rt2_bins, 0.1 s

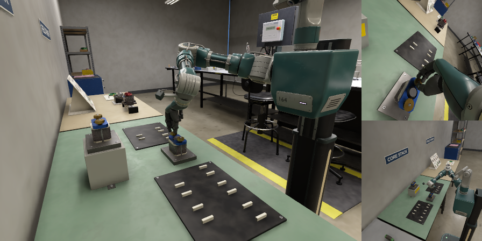R 451 -255 100, -2 0 -100, 3 -100 0, 8, tips 15 36 125, 25 62 127, 6 56 126, -10 40 66, -21 39 60. Base. Camera 781 459 390, -43 -85 -31, -89 46 -3

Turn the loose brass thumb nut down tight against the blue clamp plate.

0 127 128 128 127 128 172 235 128 128 128 127 125 127 128 128 128 128 128 128 128 128 128 128 128 128
